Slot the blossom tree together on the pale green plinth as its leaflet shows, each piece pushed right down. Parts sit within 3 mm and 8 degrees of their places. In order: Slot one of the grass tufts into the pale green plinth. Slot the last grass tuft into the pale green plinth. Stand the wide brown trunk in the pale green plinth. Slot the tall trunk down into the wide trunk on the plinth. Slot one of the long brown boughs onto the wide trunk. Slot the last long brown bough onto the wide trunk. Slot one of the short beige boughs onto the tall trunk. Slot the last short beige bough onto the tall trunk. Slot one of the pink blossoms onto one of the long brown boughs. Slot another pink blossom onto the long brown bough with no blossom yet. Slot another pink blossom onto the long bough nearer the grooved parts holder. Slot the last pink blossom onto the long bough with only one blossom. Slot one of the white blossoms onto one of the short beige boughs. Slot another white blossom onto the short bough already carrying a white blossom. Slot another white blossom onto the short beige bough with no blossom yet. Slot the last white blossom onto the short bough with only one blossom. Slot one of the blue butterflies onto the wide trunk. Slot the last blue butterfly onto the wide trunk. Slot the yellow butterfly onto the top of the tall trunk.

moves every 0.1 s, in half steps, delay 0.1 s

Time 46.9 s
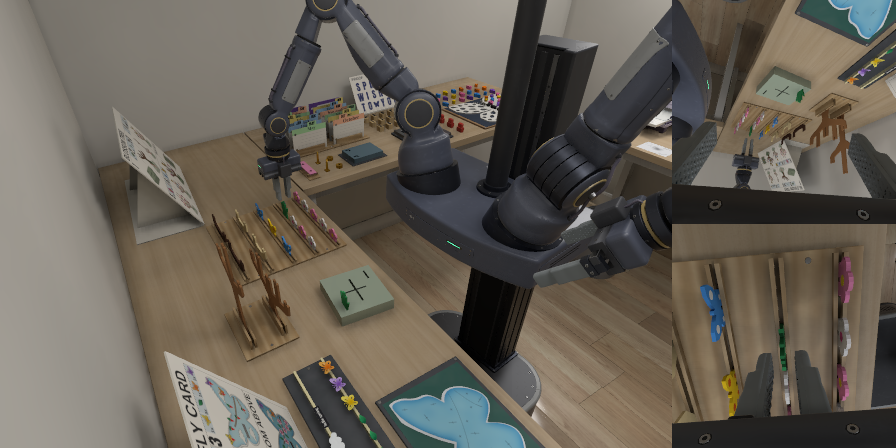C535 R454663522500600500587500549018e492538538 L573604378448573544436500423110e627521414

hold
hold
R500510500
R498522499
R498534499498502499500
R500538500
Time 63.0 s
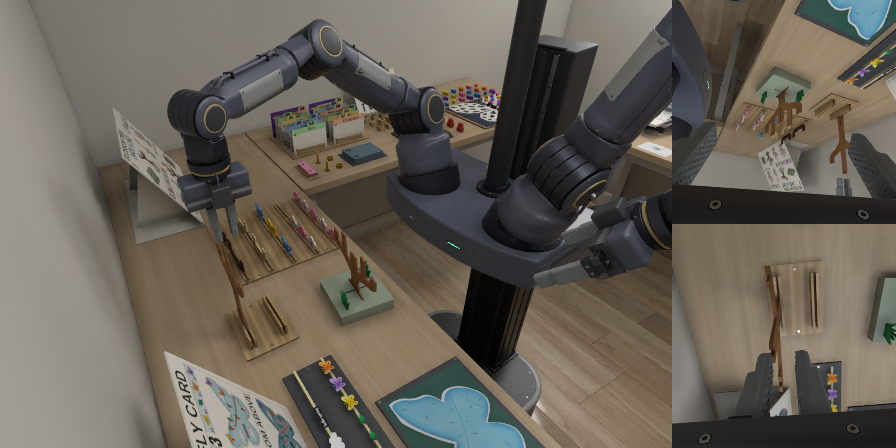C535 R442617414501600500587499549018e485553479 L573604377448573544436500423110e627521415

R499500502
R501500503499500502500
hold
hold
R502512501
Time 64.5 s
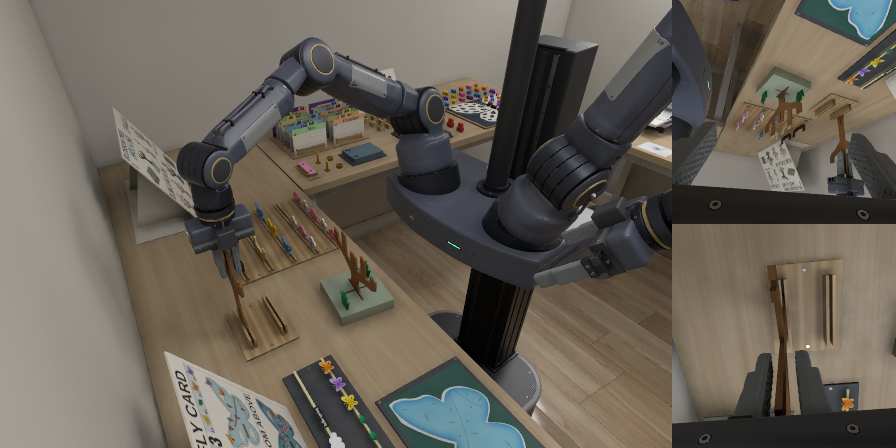C535 R441637413500600500587500549018e482559477 L573604377448573544436500423110e627521415

R501498503500500500482
hold
hold
hold
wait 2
R499496502
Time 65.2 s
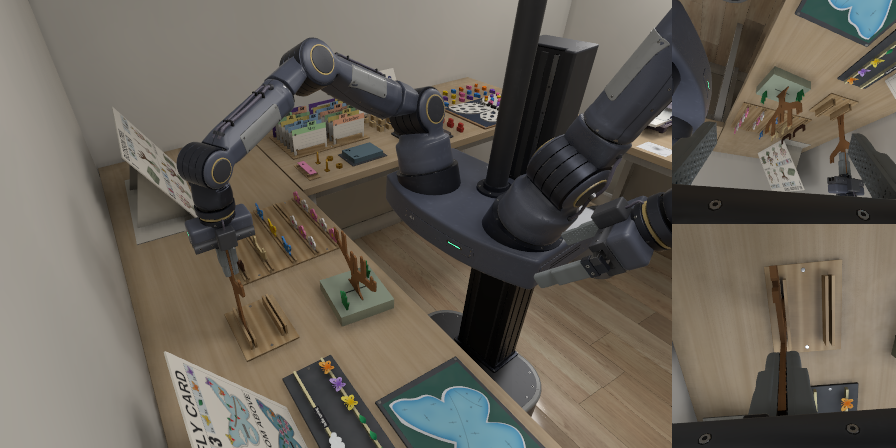C535 R441637413500600500587500549004e482559477 L573604377448573544436500423110e627521415

R499490502
R501482503
R502466501
R503452502499502502500
R511440505499510502500
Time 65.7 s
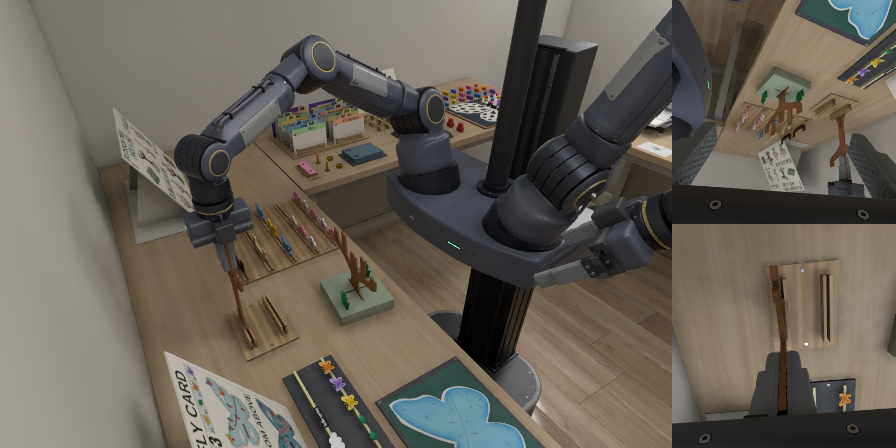C535 R441631413500600500587500548004e483557478 L573604377448573544436500423110e627521415

R522436510500520500500
R535444516500528500500
R542454520500534500500
R546460521500538500500e520458528
R547466519499540497500
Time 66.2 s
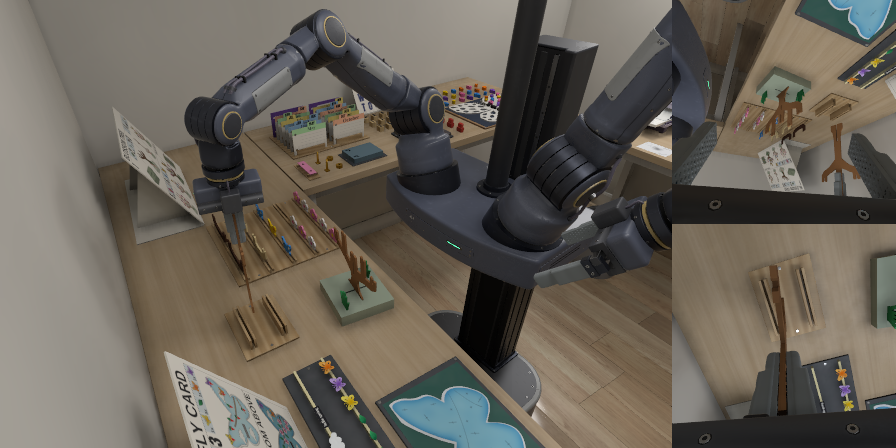C535 R449618417499600500597501524004e489545484 L573604377448573544436500424110e627521415

R547468519499540497500
R547470519500540500500
R546472521500538500500
R548472522500538500500
R547474519501538498500
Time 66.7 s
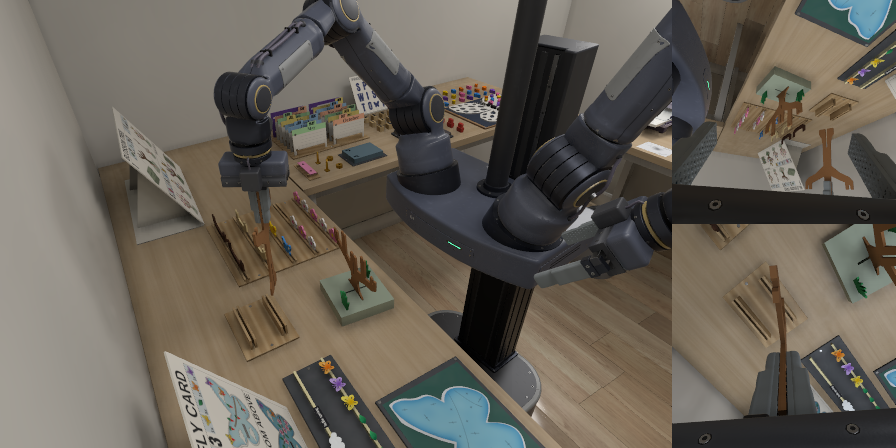C535 R462610421499600499599501488004e496535491 L573604377448573544436500423110e627521415

R547476519501538498500
R547476519500540500500
R546476521500538500500
R548478522500540500500
R549480520500538500500
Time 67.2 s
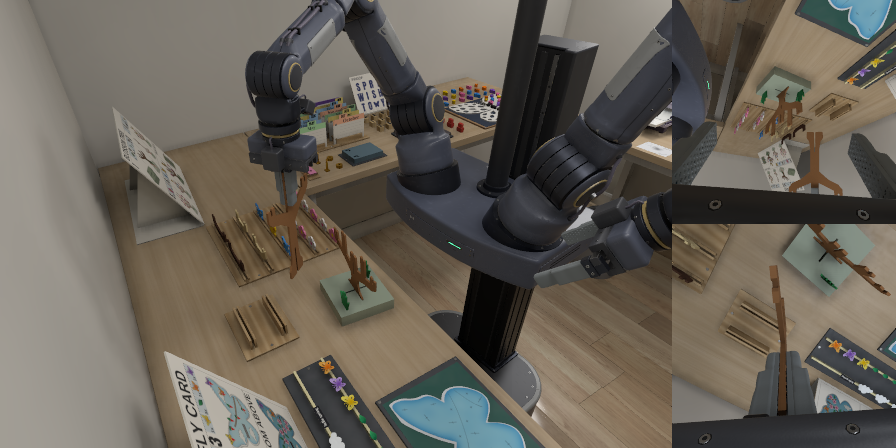C535 R474605426499600500589500454004e504528496 L573604377448573544436500424110e627521415

R549480520500538500500
R551482521500540500500
R552482522499538497500
R554484523499538497500
R554486523500538500500
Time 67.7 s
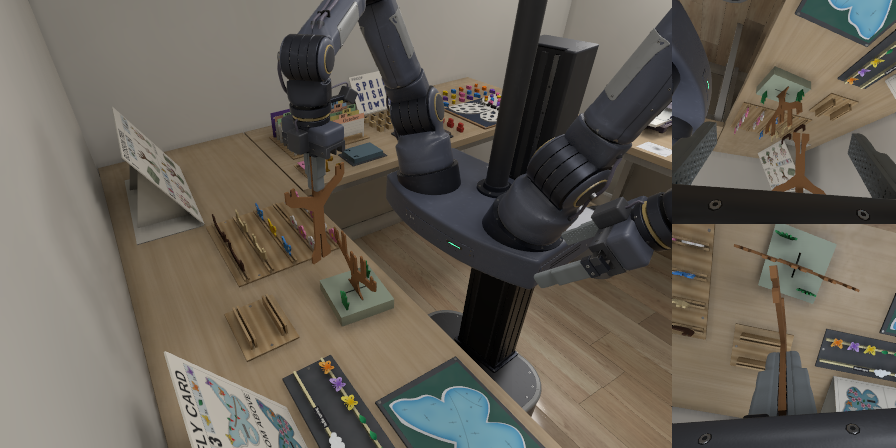C535 R487600431500600499568500426004e512523503 L573604377448573544436500424110e627521414

R555488522500538500500
R557492523500538500500
R556500525501538498500
R545512520500528500500
R527518513500516500500
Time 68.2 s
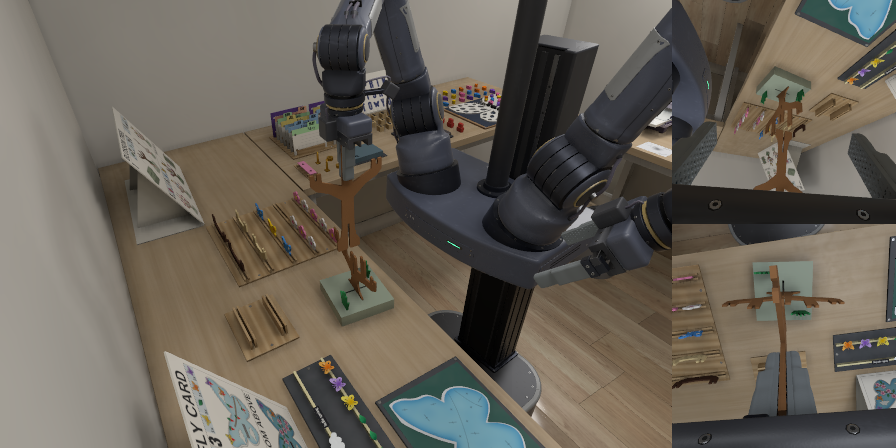C535 R501600436500600499541500409004e519519509 L573604377448573544436500423110e627521414

R513514506
R505504503
hold
hold
hold
R488500500501500496500
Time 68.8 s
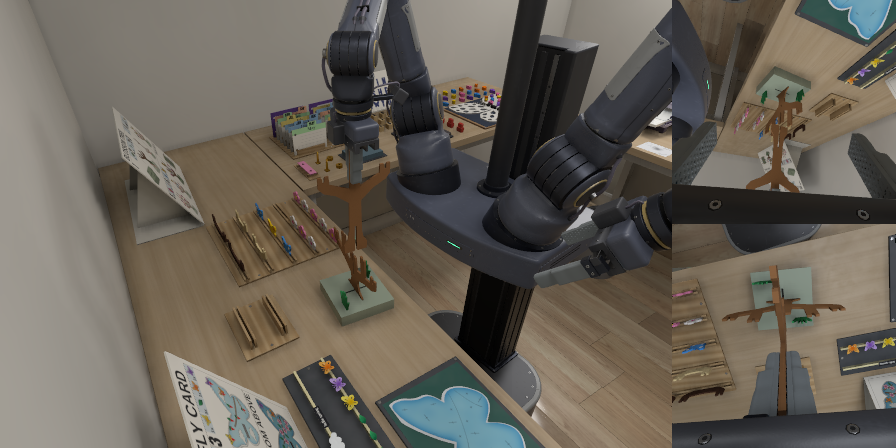C535 R502602437500600500538500408004e519519509 L573604377448573544436500423110e627521414

R479504498503500492500
R483510501
R494512501
R502514504
R502518504
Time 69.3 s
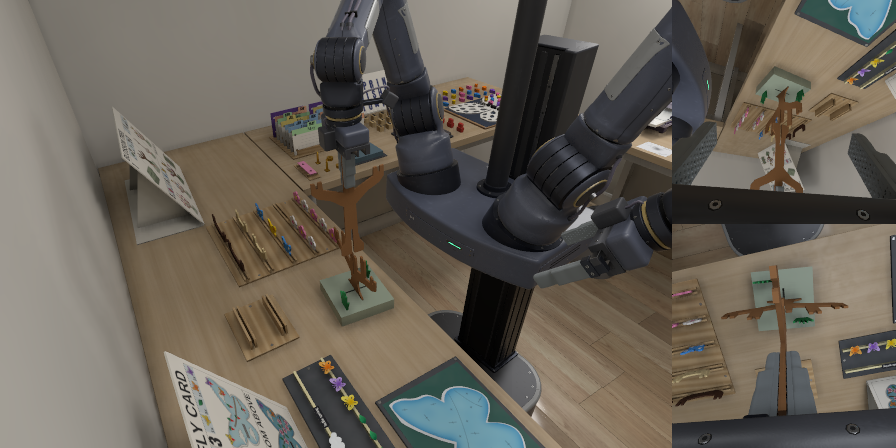C535 R499604436503600501538500408004e517520507 L573604377448573544436500423110e627521414

R502528504
R504542505
R507556504499500502500
R508568505498500503500
R508572505498500503500
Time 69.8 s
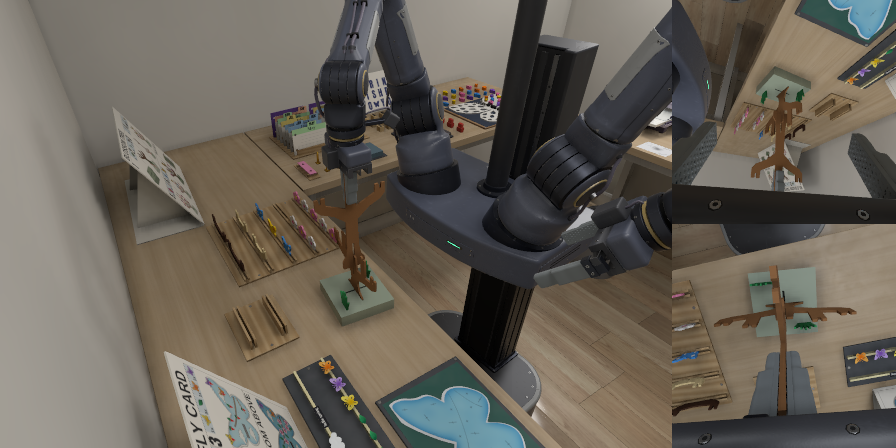C535 R500617436502600501538500408004e515521503 L573604377448573544436500423110e627521414

R508570505498500503500
R507554507
R506536506499500502500
R502516504
hold
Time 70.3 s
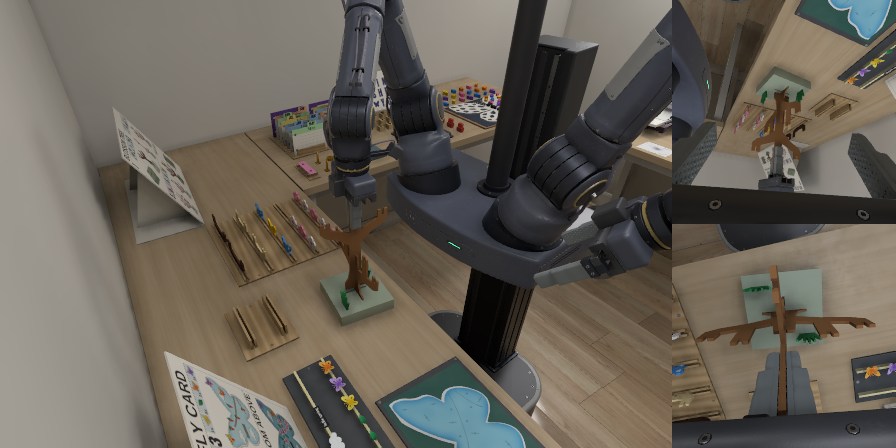C535 R502630437500600500538500408004e514523498 L573604377448573544436500423110e627521414

R501498503
hold
R501500503
R501504503
R502508501
R502510501
R501510503499498502500
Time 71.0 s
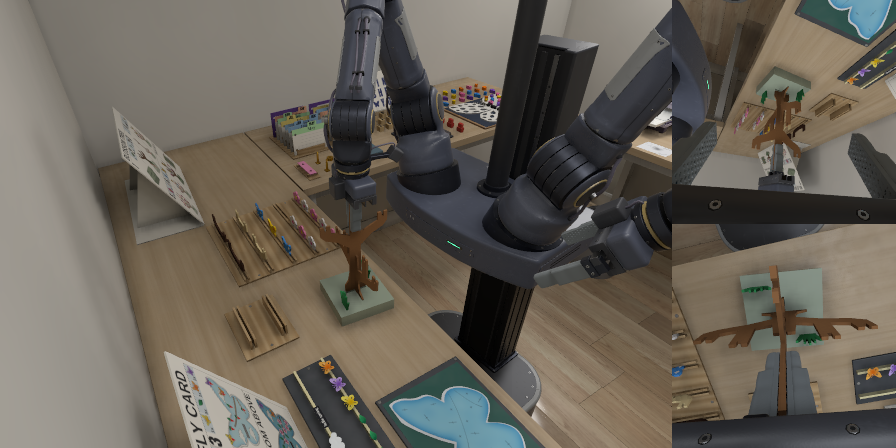C535 R502631437500600500538500408004e513524497 L573604377448573544436500423110e627521414

R502514504
R502518504
R501520503
R501518503
R501510503
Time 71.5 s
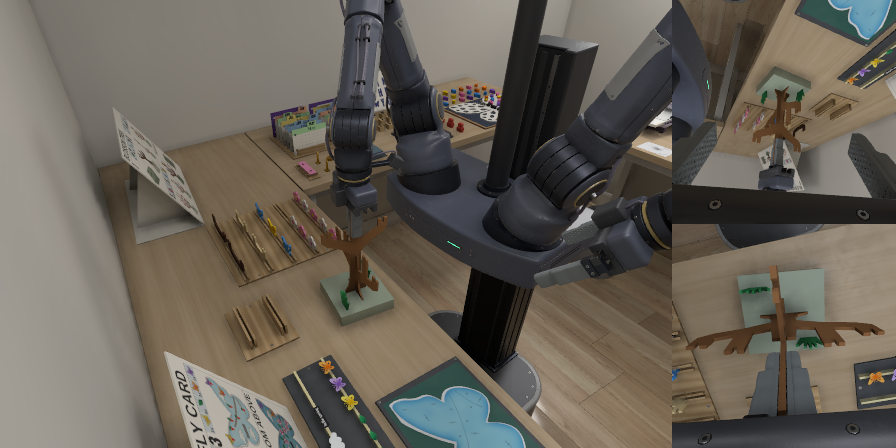C535 R502636437500600500539500408004e513525494 L573604377448573544436500423110e627521414

hold
hold
R501504503500500500514
hold
hold
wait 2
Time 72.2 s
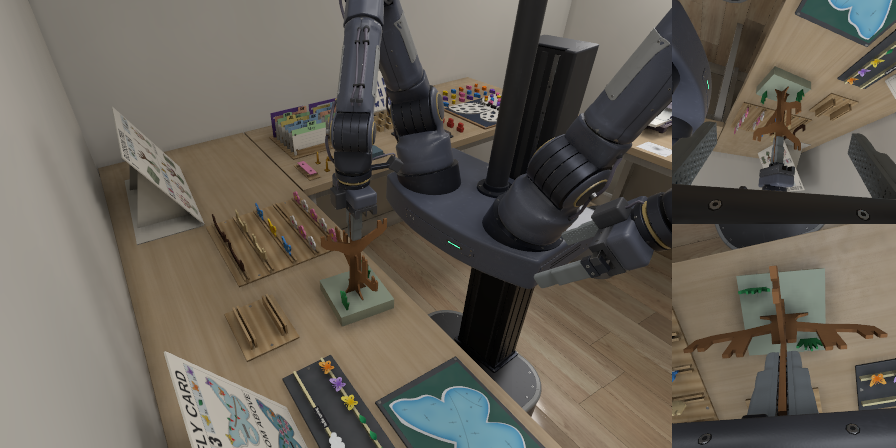C535 R502637437500600500539500408018e512525494 L573604377448573544436500423110e627521414

hold
R501488503
R501474503
R502452501
R502428501
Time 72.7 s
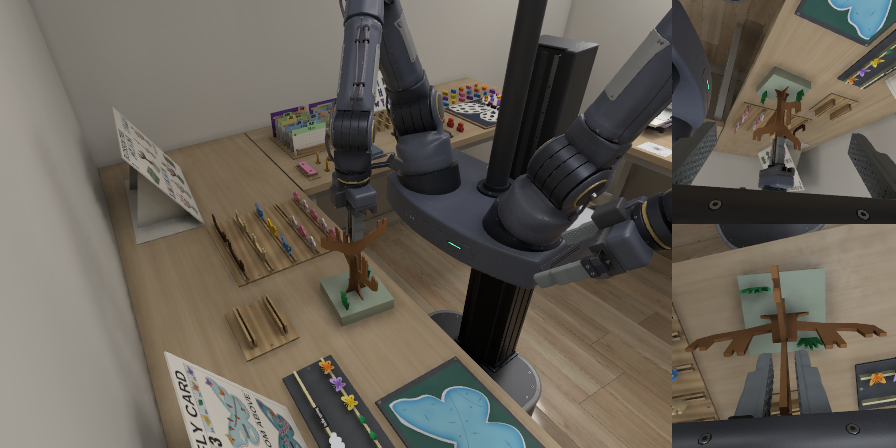C535 R502633437500600500539500408018e514523497 L573604377448573544436500423110e627521414

R493416507500504500500
R478414519500508500500
R455440535500516500500
R430474552501526498500
R417506561501530498500
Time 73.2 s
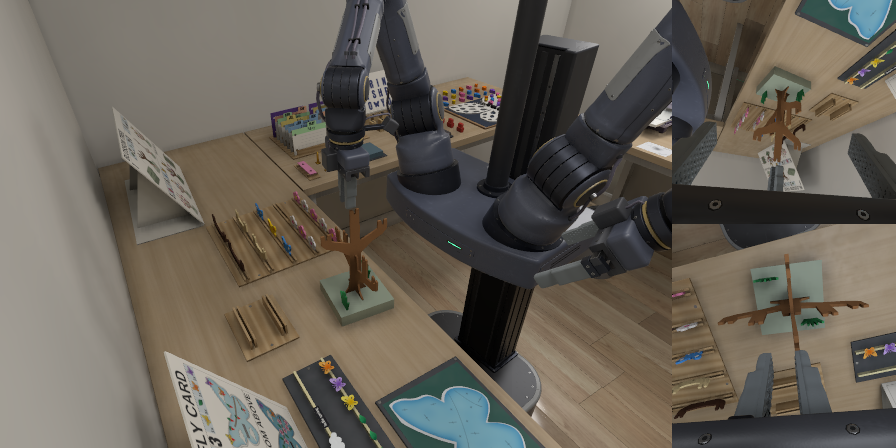C535 R495615442500600499531499405018e516520509 L573604377448573544436500423110e627521414

R415522564500532500500
R416530562500534500500
R416532562500536500500
R416534562500536500500
R419538562501536503500
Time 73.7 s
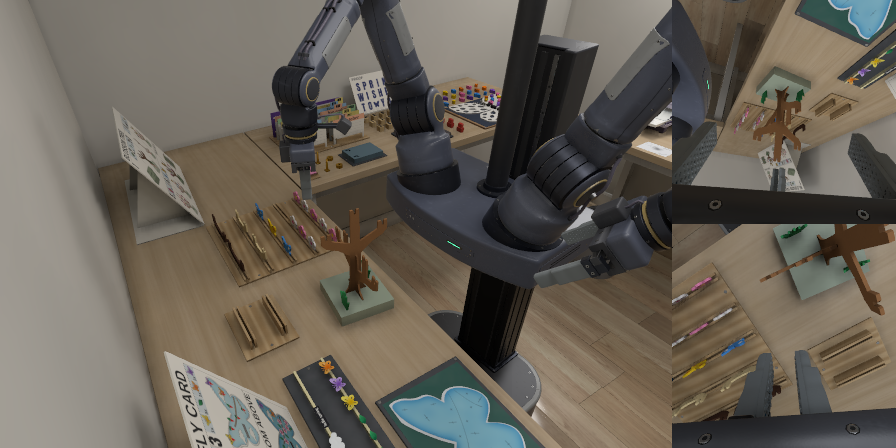C535 R473622457501600499501499400018e510522512 L573604377448573544436500423110e627521414

R418540559501538503500
R418542559500538500500
R421542558500536500500
R420544560499538502500
R421546558499538502500
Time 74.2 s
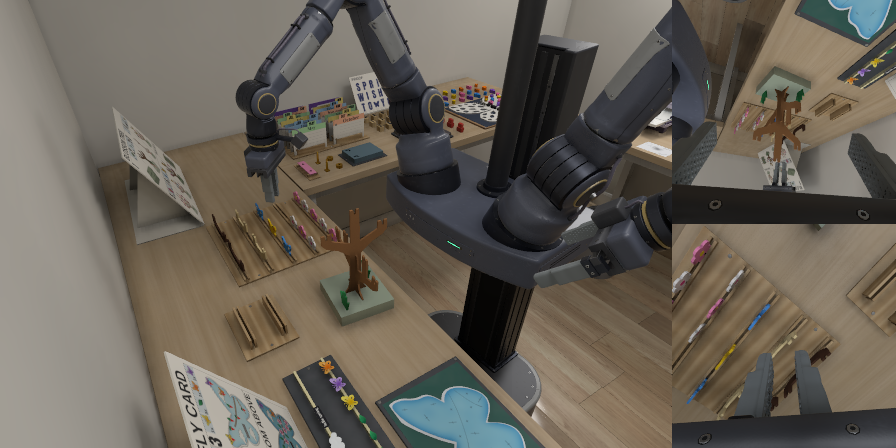C535 R451633472501600500467500405018e500528509 L573604377448573544436500423110e627521414

R422548557500536500500
R425550556502536501500
R425552556502536501500
R425554556499536502500
R426556554499536502500
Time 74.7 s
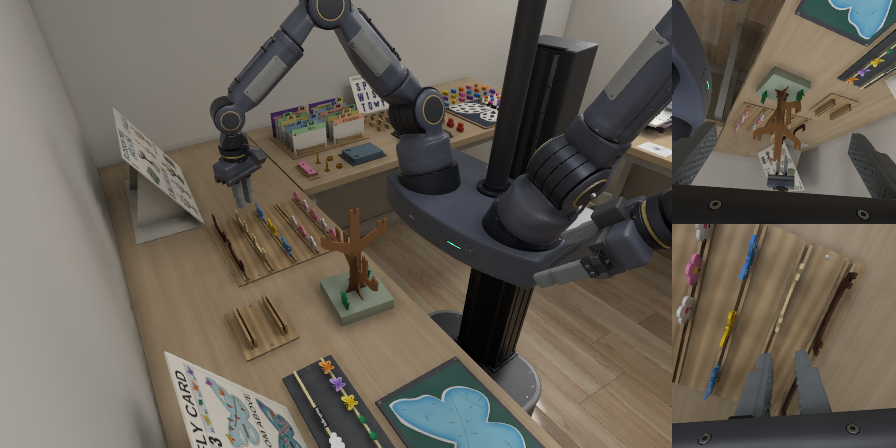C535 R431646487501600500438500421018e486539507 L573604377448573544436500423110e627521415

R426558554499536502500
R428562551500534500500
R436566547500532500500
R449564538502528501500
R462556528501520503500
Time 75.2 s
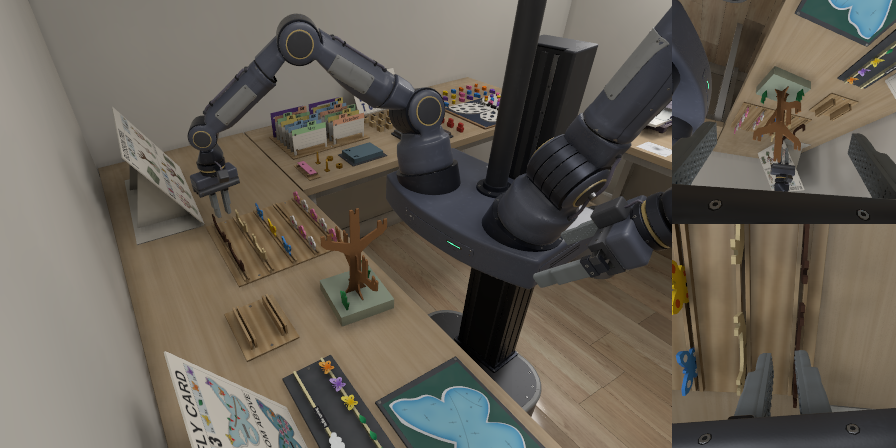C535 R412663500501600500417501444018e472558507 L573604377448573544436500423110e627521415

R479544517499512502500
R492526509
hold
hold
R503498499
